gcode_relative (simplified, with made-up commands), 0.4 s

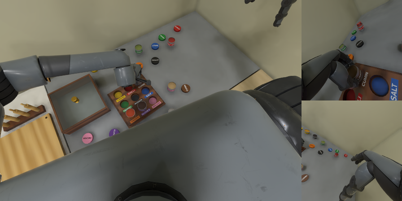R 338 -504 403, 0 0 -100, 100 0 0, 96, tips 17 -13 122, 29 106 123, 6 107 125, -13 40 67. L 466 -98 59, 1 -1 -100, -89 46 -2, 39, tips 17 -18 123, 26 -75 125, 6 -73 125, -13 -42 56. Base. Head -23 69. Camera 102 -22 669, 33 -14 -93, -39 -92 0

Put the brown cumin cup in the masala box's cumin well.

T2 G91 G1 X0.0 Y0.6 Z-7.5 A0.0 B0.0 C0.0 S24.5
